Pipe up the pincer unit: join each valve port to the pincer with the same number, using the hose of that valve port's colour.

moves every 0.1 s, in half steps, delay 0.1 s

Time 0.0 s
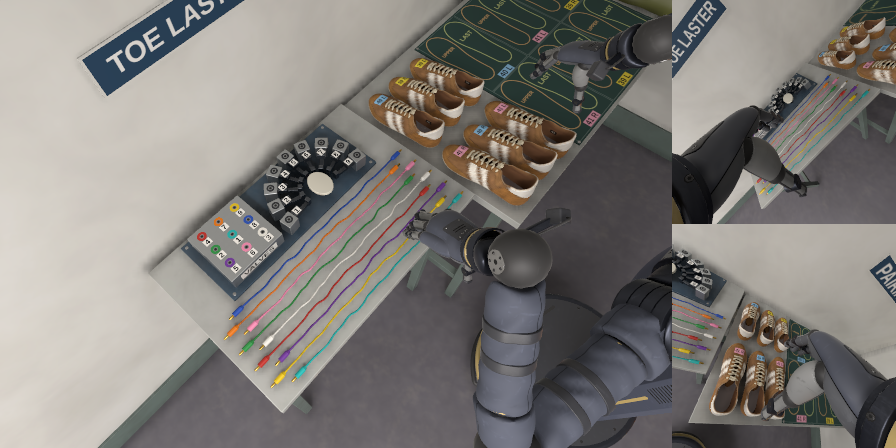C563 R606681419500600500445500584096t515488623i521606624m504606625r487607622l472604602e692649432 L538677326500600500555500416096t515512623i521394624m504394625r487393622l472396602e554684248

hold
Lm500502500
Li498500500m500519499r500511501l500502501
Li496500500m500544485r500542494l502524507
Li495500500m501555462r502563467l506554496
Lm502540457r503550448l507560468
Li498500500m502517470l505537455
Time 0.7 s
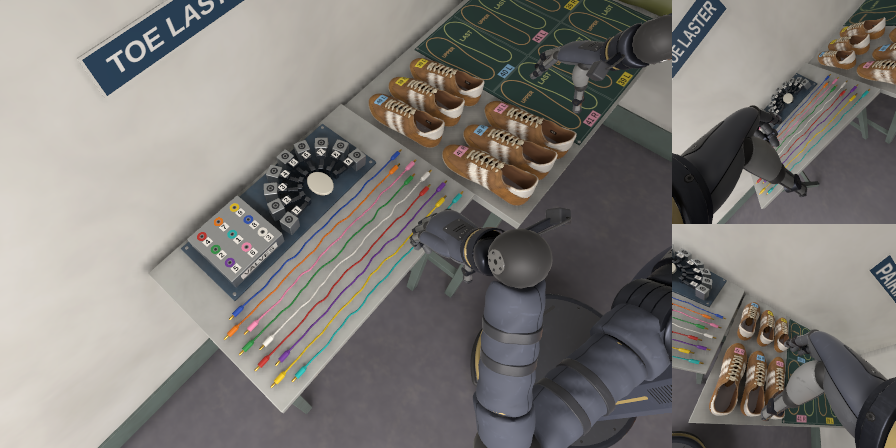C563 R606681419500600500445500584096t515488623i521606624m504606625r487607622l472604602e692649432 L539677326500600500555500416075t515512623i517395624m505448599r488451602l476439605e554684248

Ll501511465
Lm500501494l500500486
Lm500500495r500499495l500499494
Rm500498500
Ri498500500m500481499r500489501l500498501 Lr500500498
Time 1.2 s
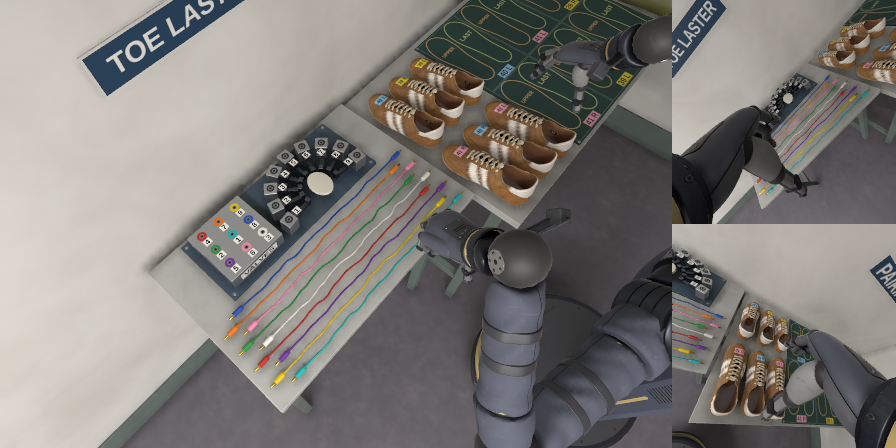C563 R606681419500600500445500584096t515488623i521606624m504606625r487607622l472604602e692649432 L539677326500600500555500416072t515512623i515394624m506457575r490460568l478461561e554684248

Ri496500500m500456485r500458494l502476507 Lr500500499
Ri495500500m502445462r502437467l506446496
Rm502460457r503450448l507440468
Ri498500500m502483470l505463455
Rr501497480l501490465
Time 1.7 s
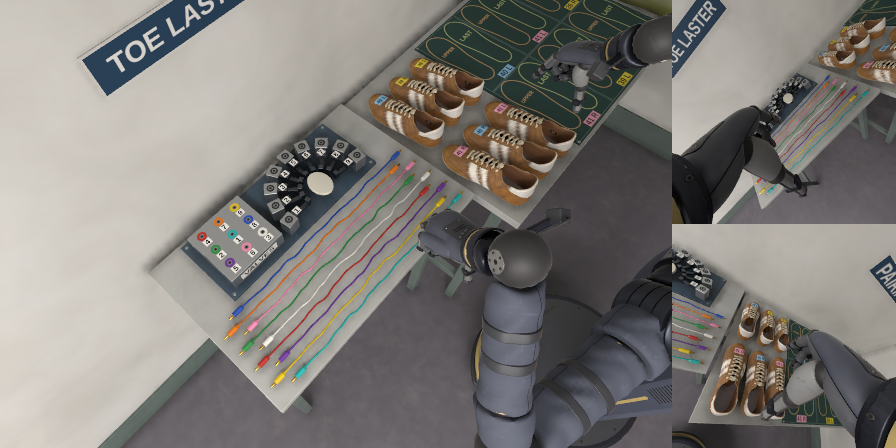C563 R606681419500600500445500584072t515488623i516604624m506545585r490540580l478541586e692649432 L539677326500600500555500416072t515512623i515394624m506457574r490460566l479461560e554684248

Rm500499494l500500486
Rm500500495r500501495l500501494
R500496500 L500496500
R500486500e500486500 L500484500e500486500
R500470500e500470500 L500470500e502470499
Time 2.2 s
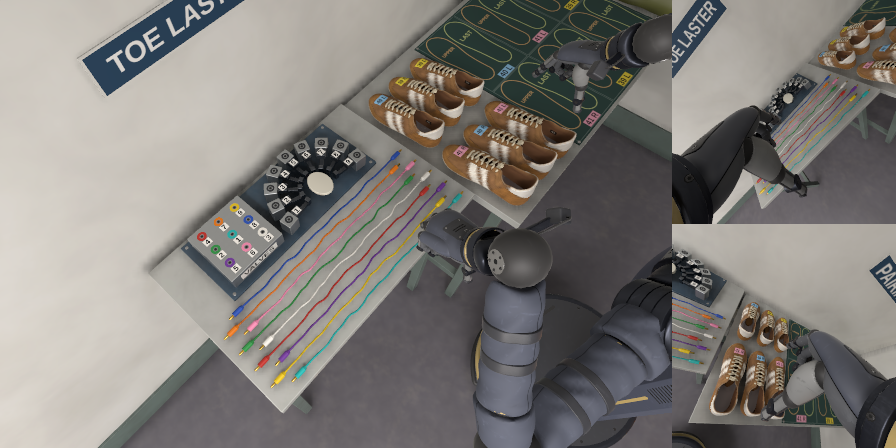C563 R606680419500600500445500584072t515488623i515605624m506543574r490540567l478539560e692649432 L538676326500600500555500416072t515512623i515394624m506457574r490460566l479461560e554684248

R502458499e500458500 L502458499e500460500
R502448499e499454498 L502450499e497454504
R502448499e499454498 L500450500e497454504
R500454500e500456500 L500454500e499456503
R500458500e500456500 L500456500e500456500
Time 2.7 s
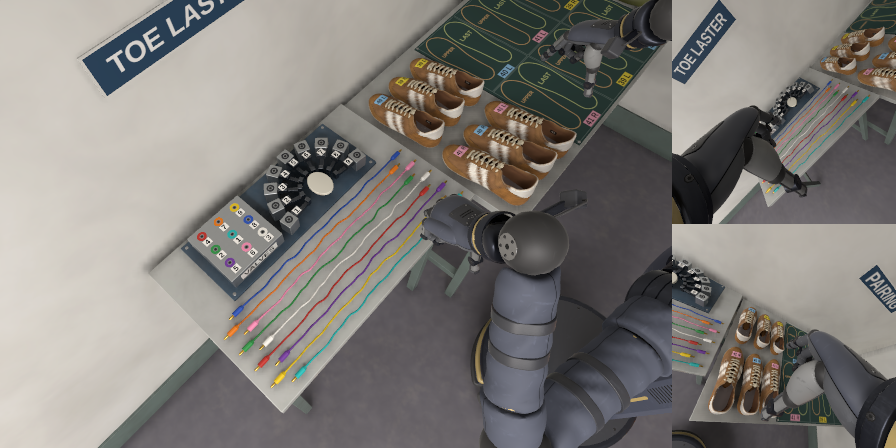C563 R607668419500600500445500584072t515488623i515606624m506543574r490540566l479539560e692638431 L538664326500600500555500416072t515512623i515394624m506457574r490460566l479461560e554673249

R500458500e500456500 L501456502e500456500
R500456500e500456500 L503456501e500456500
R501458502e500458500 L502458499e502456499
R500458500e500460500 L500460500e502458499
R500462500e500460500 L500462500e500462500
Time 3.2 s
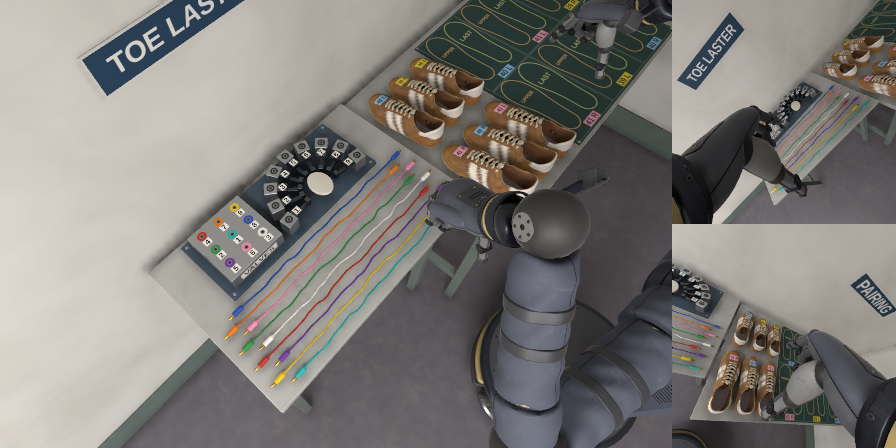C563 R606655419500600500445500584072t515488623i515606624m506543574r490540566l479539560e692624431 L539651326500600500555500416072t515512623i515394624m506457574r490460566l479461560e554659249

R500466500e501462502 L500464500e501464497
R502474499e502468504 L500474500e506468493
R502486499e501482502 L500486500
hold
L500500500
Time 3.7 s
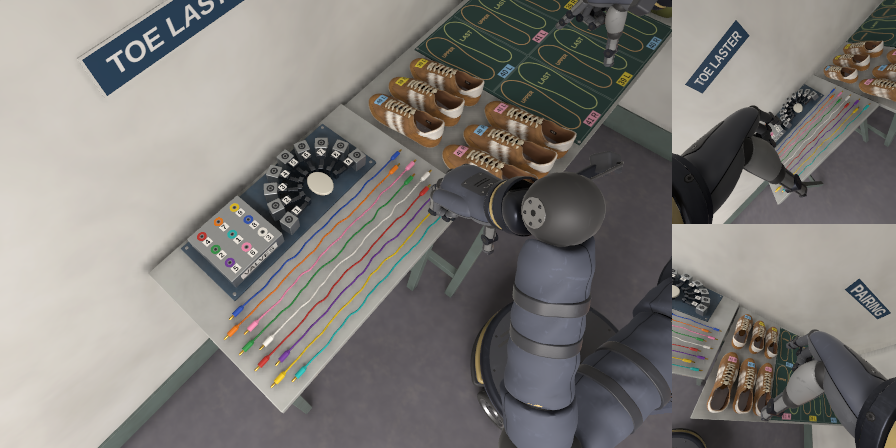C563 R607649418500600500445500584072t515488623i515606624m506543574r490540566l479539560e692618432 L539646326500600500555500416072t515512623i515394624m506457574r490460566l479461560e554653248

hold
hold
hold
B500500503
B500500510
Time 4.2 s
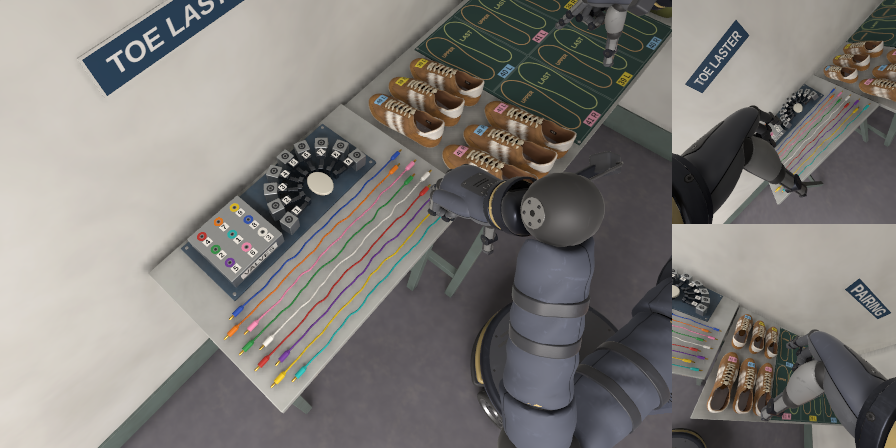C563 R606649419500600500445500584072t515488623i515606624m506543574r490540566l479539560e692618431 L538646326500600500555500416072t515512623i515394624m506457574r490460566l479461560e554653248

B500500519
B500500527
B500500534
L500500496 B500500542
R499500498 B500500549
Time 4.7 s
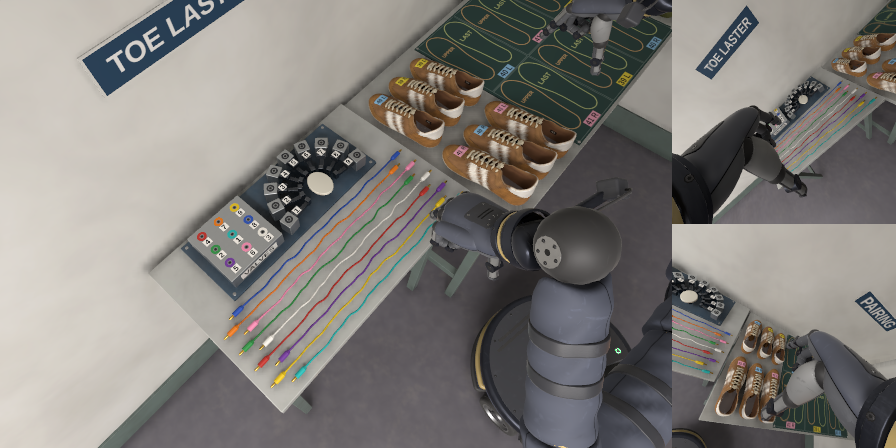C563 R597649412500600500438500578072t515488623i515606624m506543574r490540566l479539560e683618432 L538646313500600500562500422072t515512623i515394624m506457574r490460566l479461560e560653239

B500500555
B500500561
B500500567
R499498498 L501498497 B500500571
B500500575
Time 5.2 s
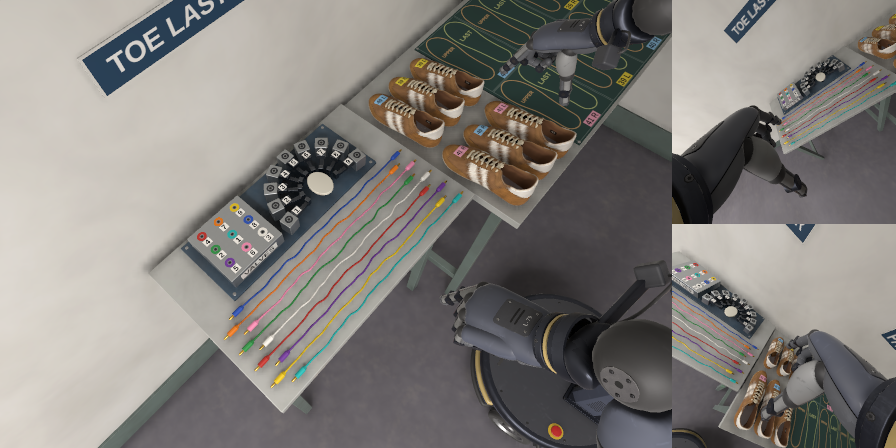C563 R577649391500600500422500562072t515488623i515606624m506543574r490540566l479539560e657618431 L542646281500600500578500438072t515512623i515394624m506457574r490460566l479461560e579653215

B500500578
B500500581
B500500582
B500500583
B500500583
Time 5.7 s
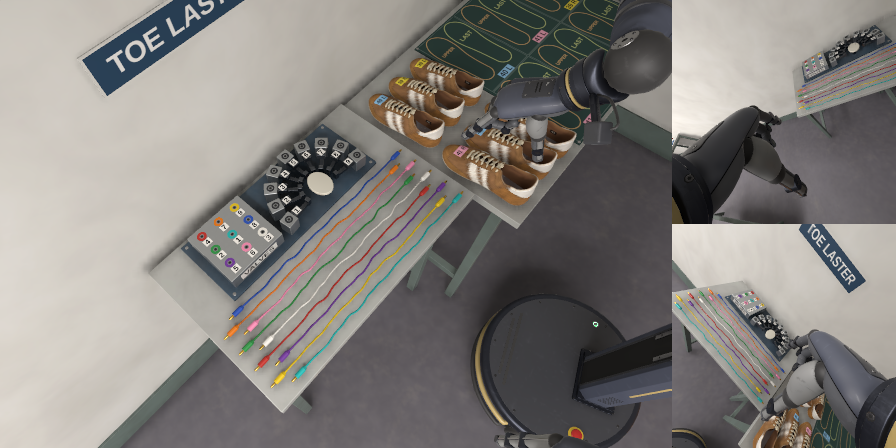C563 R558649357500600500407500536072t515488623i515606624m506543574r490540566l479539560e624618419 L557645242500600500593500464072t515512623i515394624m506457574r490460566l479461560e612653191

B500500582
B500500581
B500500578
B500500574
B500500570
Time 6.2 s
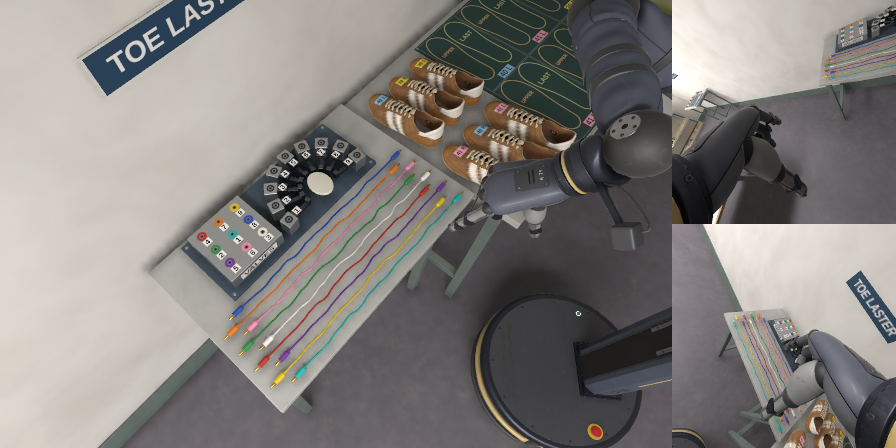C563 R550649316500600500400500504072t515488623i515606624m506543574r490540566l479539560e589618393 L587646207500600500600500496072t515512623i515394624m506457574r490460566l479461560e660653175

R501500502 B500500566
B500500560
B500500553
L499500503 B500500547
B500500540
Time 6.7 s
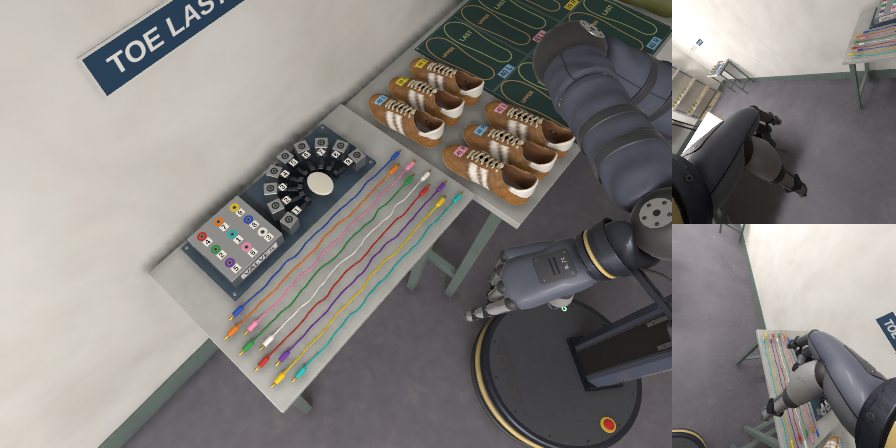C563 R553649290500600500401500484072t515488623i515606624m506543574r490540566l479539560e576618375 L611646191500600500599500516072t515512623i515394624m506457574r490460566l479461560e685653174

R500500504 B500500533
B500500525
B500500516
R499500503 L496498502 B500500508
B503500502
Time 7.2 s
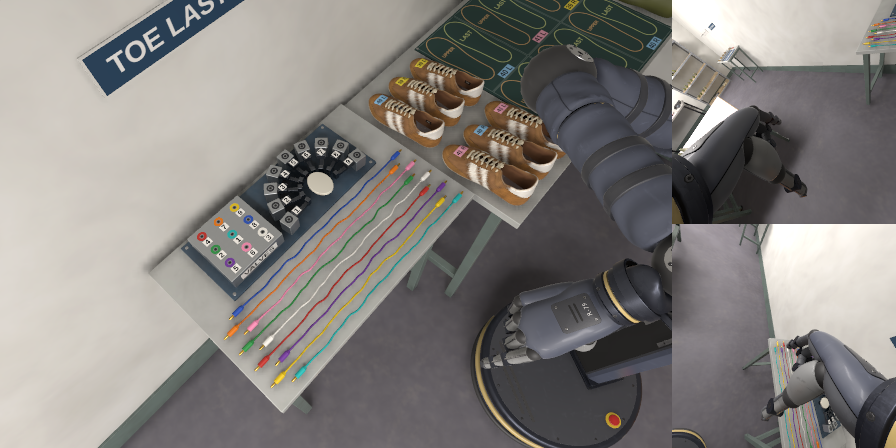C563 R556649278500600500403500474072t515488623i515606624m506543574r490540566l479539560e570618364 L623646185500600500597500526072t515512623i515394624m506457574r490460566l479461560e701653176

B509500500
B519500499
B529500499
L490504498 B538500499
B546500499
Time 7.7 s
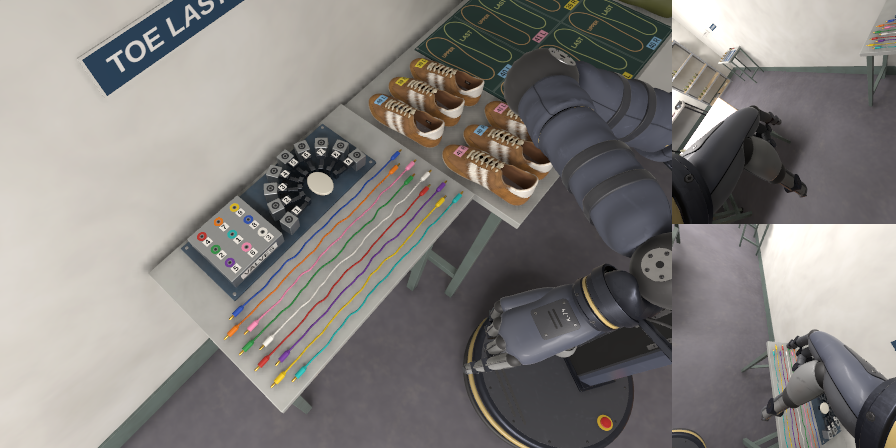C563 R545649275500600500403500474072t515488623i515606624m506543574r490540566l479539560e558618360 L612645182500600500597500526072t515512623i515394624m506457574r490460566l479461560e690653173

B553500499
B558500499
B563500500
B566500500
B568500499
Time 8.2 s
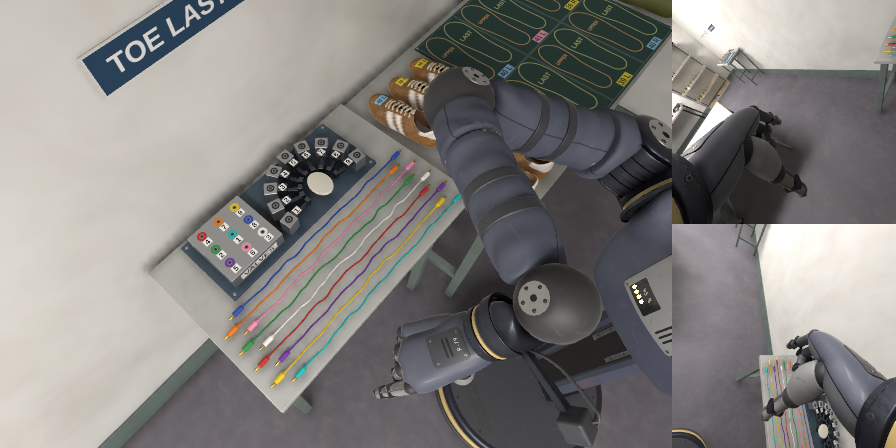C563 R513649267500600500403500474072t515488623i515606624m506543574r490540566l479539560e527618352 L580645174500600500597500526072t515512623i515394624m506457574r490460566l479461560e658653164

B569500499
B569500499
B566500499
B562500499
B557500500
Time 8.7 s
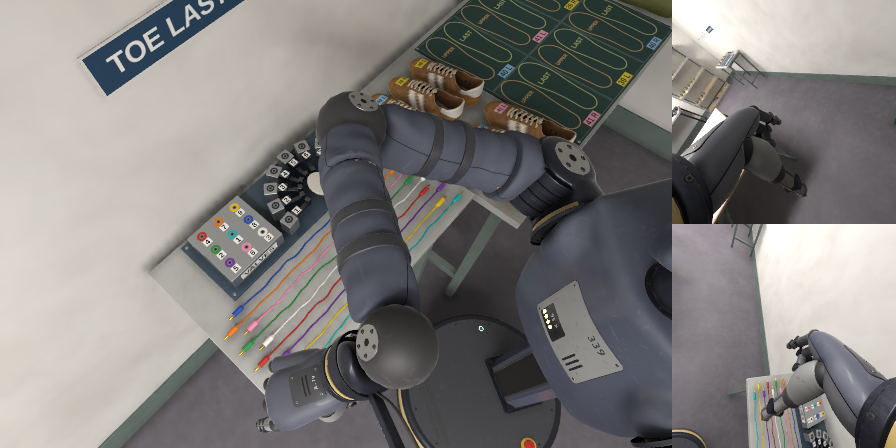C563 R480649259500600500403500474072t515488623i515606624m506543574r490540566l479539560e499618345 L547646165500600500597500526072t515512623i515394624m506457574r490460566l479461560e629653157

B551500500
B544500500
B536500499
B527500500
B517500500
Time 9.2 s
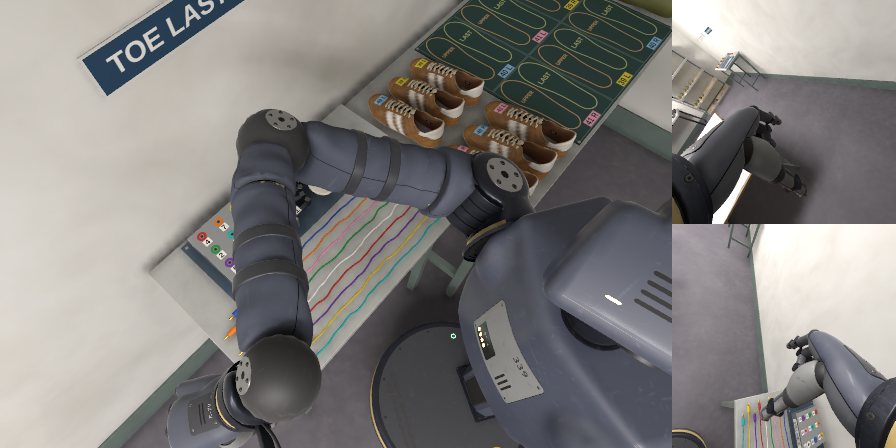C563 R455650252500600500403500475072t515488623i515606624m506543574r490540566l479539560e471618338 L522646158500600500597500525072t515512623i515394624m506457574r490460566l479461560e601653149

B508500500
B502500496
B500500489
B499500479
B500500470
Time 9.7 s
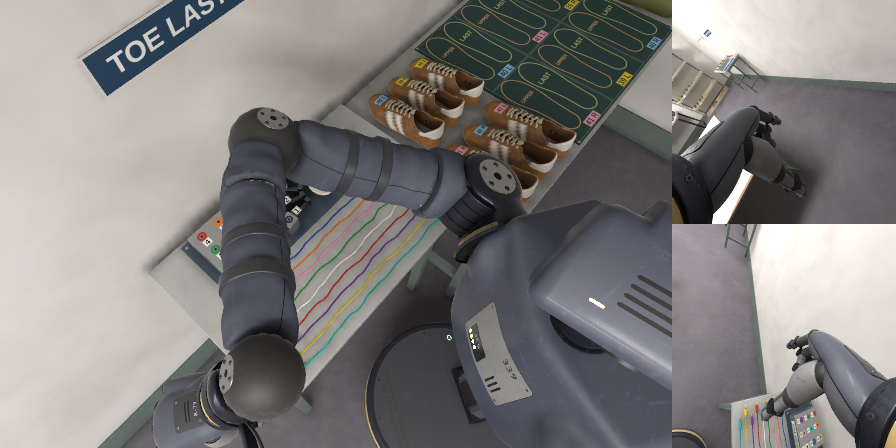C563 R454649254500600500403500477072t515488623i515606624m506543574r490540566l479539560e469618339 L518645159500600500597500523072t515512623i515394624m506457574r490460566l479461560e597653148

R494502505 L495500503 B500500461
B500500453
B500500446
L502498504 B500500439
B500500433
